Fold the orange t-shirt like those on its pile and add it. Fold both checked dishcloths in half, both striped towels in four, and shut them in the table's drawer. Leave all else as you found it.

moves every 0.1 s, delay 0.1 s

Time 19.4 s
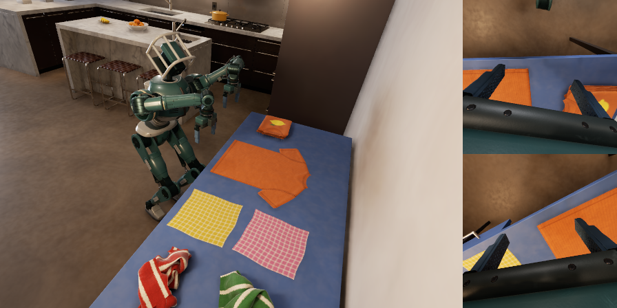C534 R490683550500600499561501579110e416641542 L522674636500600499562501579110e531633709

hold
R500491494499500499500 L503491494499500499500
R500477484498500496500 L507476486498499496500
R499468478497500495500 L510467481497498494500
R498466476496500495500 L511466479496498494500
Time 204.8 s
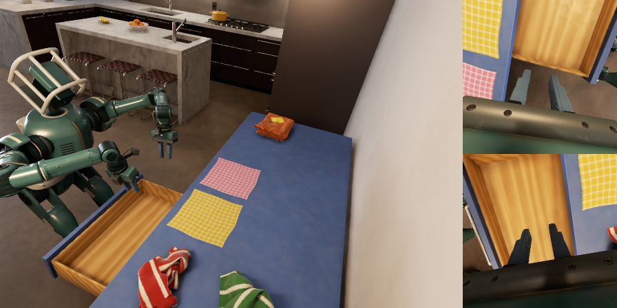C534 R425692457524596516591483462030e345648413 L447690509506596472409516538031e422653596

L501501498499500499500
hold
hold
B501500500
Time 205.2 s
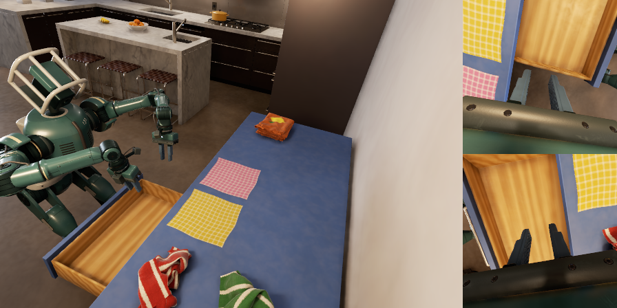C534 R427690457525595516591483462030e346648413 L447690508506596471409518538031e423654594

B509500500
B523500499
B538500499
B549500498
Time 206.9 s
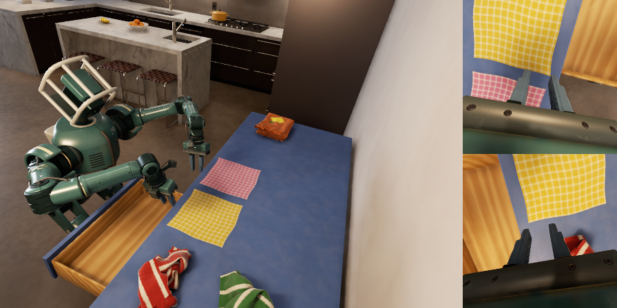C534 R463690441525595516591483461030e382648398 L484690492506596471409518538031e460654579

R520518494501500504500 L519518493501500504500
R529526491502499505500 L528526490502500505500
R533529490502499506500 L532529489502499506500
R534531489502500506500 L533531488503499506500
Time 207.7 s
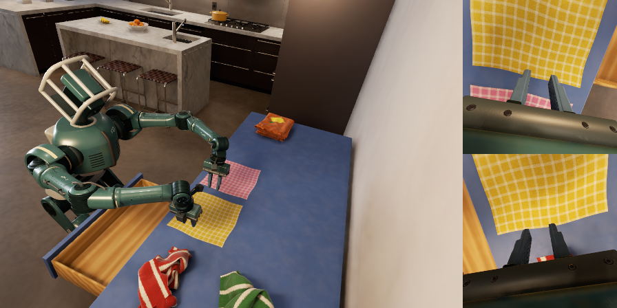C534 R485710433511597522592498462030e403661413 L505710484492597477408502538031e463664555

R504503499500500500500 L504503498
hold
hold
L500500500
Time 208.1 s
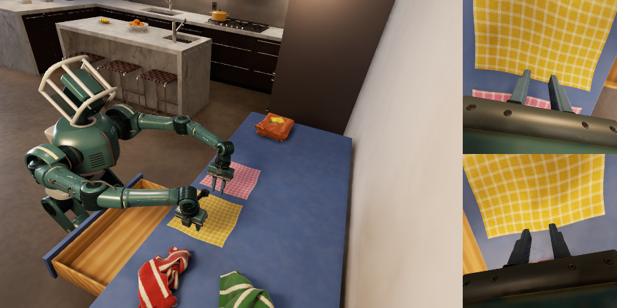C534 R488713432509597522592500462030e407664418 L508713482491597477408500538031e462666549

hold
hold
R499499501
hold
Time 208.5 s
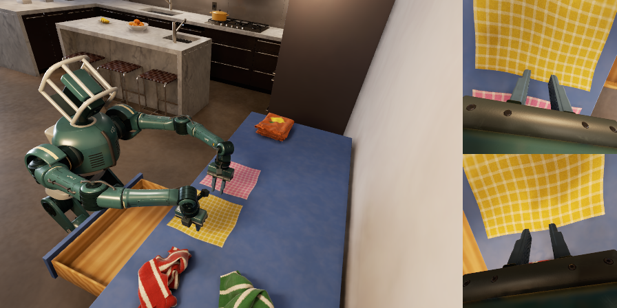C534 R488713432509597522592500462030e407664418 L508713482491597477408500538031e462666550

hold
hold
R500505500 L500505500501500500500
R500510501499500501500 L500510500
R501514501 L500514500501500500500
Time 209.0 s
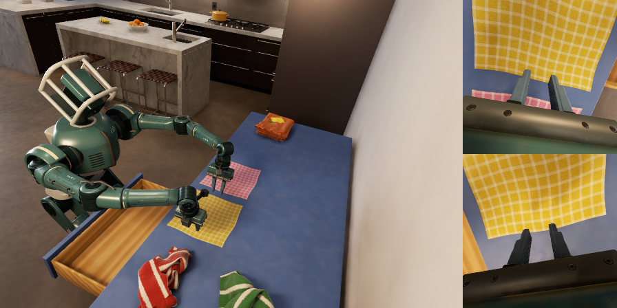C534 R487714433509597522592500462030e407664417 L508714482491597478408500538031e462666550

R501515502499500500500 L501515501
R501516502499500500500 L500516500501500499500
R501516502499500501500 L500516500502500499500
R501515502 L500514500
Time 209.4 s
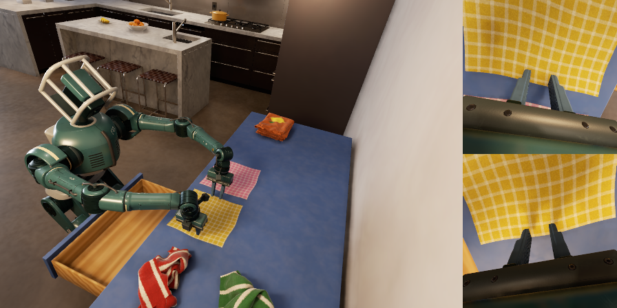C534 R488721434508598521592500462030e408667418 L508721482492598480408500538031e463669550

R500511501499500500500 L500511500
R500506500 L500506501
hold
hold
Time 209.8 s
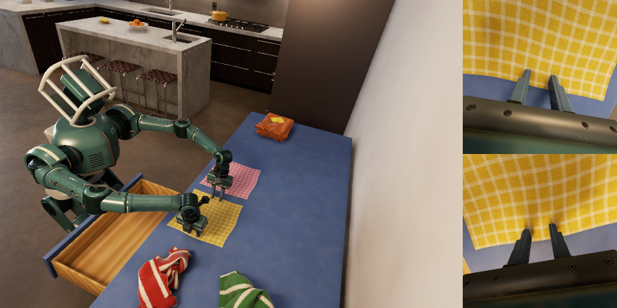C534 R488724434508598519592500462030e408669418 L509724483492598480408501538031e463671549

R500503500500500500496 L500503500501500500496
hold
hold
R500503500500500501500
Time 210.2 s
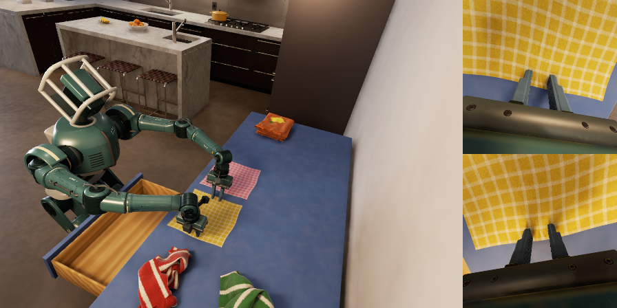C534 R488724434509598519592499462027e408669418 L508724483493598481408501538027e463671549

R500503500500500501495 L500503500500500501495
hold
hold
hold
R500503500500500500495 L500503500500500500495
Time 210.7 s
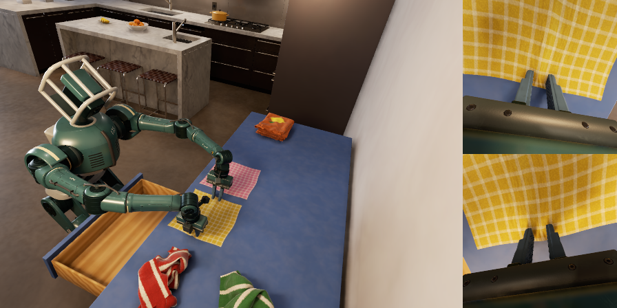C534 R488724434508598519592500462022e408669419 L509724483492598480408500538022e463671549

hold
hold
hold
R500503499500500501496 L500503501501500500495
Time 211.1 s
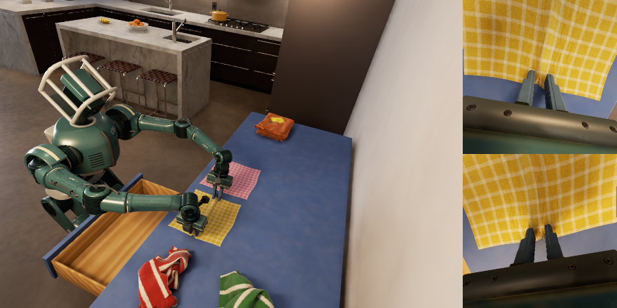C534 R488724434508598519592499462017e408669418 L508724482493598480408501538018e463671549

hold
hold
R500503499500500500495 L501503500500500501496
hold
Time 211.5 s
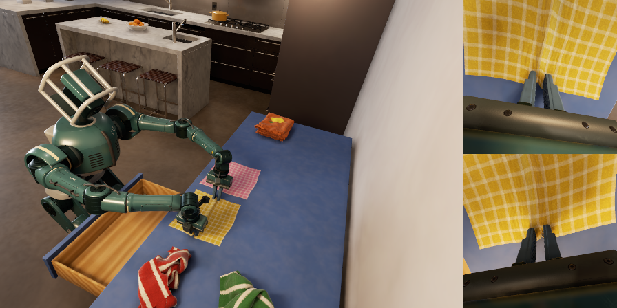C534 R488724434508598519592500462010e408669419 L508724483493598481408501538009e463671549

hold
hold
R500503499500500501497 L500503501500500500497
hold
R499503499500500500505 L501504501501500500505
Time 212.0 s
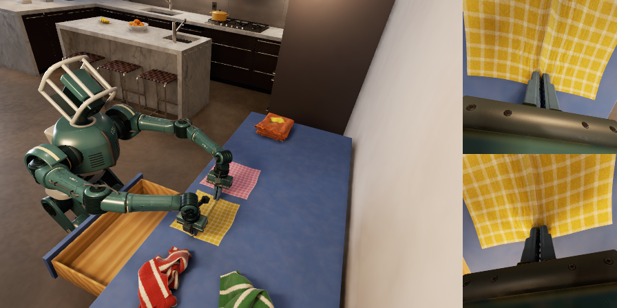C534 R488724434508598520593500462002e408669419 L508724482492598480408500538003e463671549

hold
R500503499499500501495 L500503501501500500495
hold
hold
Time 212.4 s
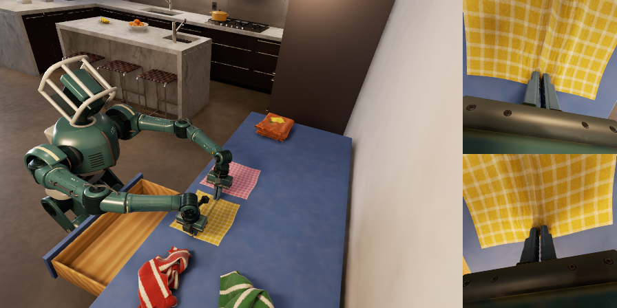C534 R488724434508598519593500462003e408669418 L508724482493598481408501538005e463671549

hold
hold
hold
hold
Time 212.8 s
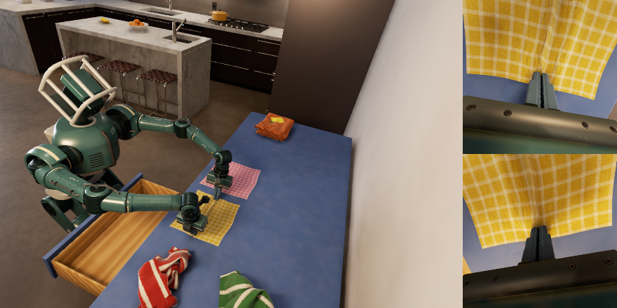C534 R488724434508598519593500462002e409669419 L508724482493598481408501538002e463671549

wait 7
R500498499 L501499501
R500492499 L501493501
R500486499 L500487500
R499482500 L500482500
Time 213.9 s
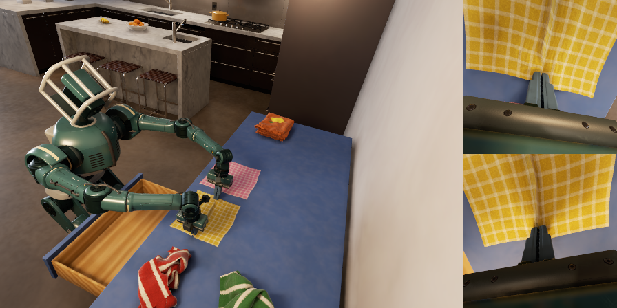C534 R488722434507598519593500462002e409668419 L509722483492598481408500538002e463670549

R499480500 L500480500
R499479500 L499478501
R499475500 L498476501
R497473501500500499500 L498473502
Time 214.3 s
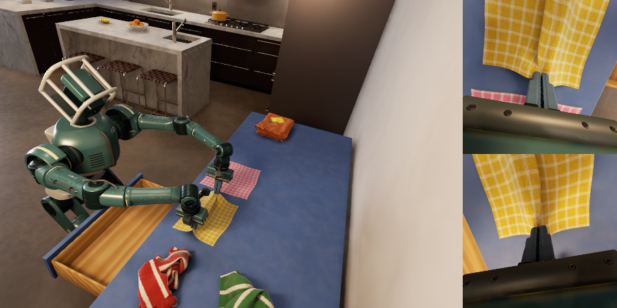C534 R488712434508598519592500462002e408664419 L508713483492598481408500538002e462666549

R495470502500500498500 L496470502499500499500
R493467503499500498500 L493466503499500498500
R489466504499500498500e488478492 L489466505499500497500
R486468505499500498500 L486469506499500497500
